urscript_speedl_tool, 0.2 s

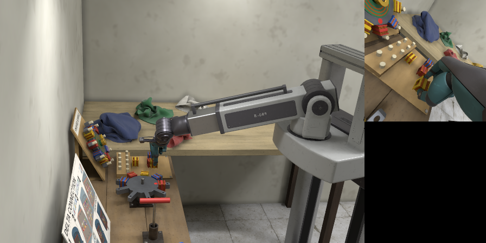R -58 918 1676, 0 100 0, -21 0 98, 7, tips 15 29 122, 15 70 123, 7 32 76, -8 29 69, -16 30 60. Base. Camera 986, 3 40 92, 100 -7 0

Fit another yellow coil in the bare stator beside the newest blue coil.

speedl(in_tool([0.122, -0.106, -0.142, 0.00, 0.00, -0.18]), a=5)
rq_move(255)
set_thumb([0.000, 0.000, 0.000])
set_index([0.000, 0.000, 0.000])
set_middle([0.000, -0.002, -0.006])
set_ring([0.000, -0.002, -0.005])
set_little([0.000, 0.000, 0.000])
set_base([0.000, 0.000, 0.00])
